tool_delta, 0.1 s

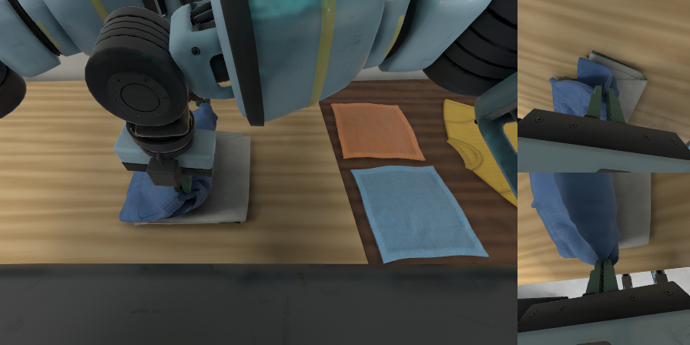R -133 301 163, -17 99 0, 99 17 1, 4. L -134 306 395, -17 98 -1, 98 17 1, 10. Base. Head 0 58. Camera 1252, 0 85 53, 100 0 0

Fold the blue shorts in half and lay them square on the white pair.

R500513506502500500496 L501513506502500500495 B500500500 E500499
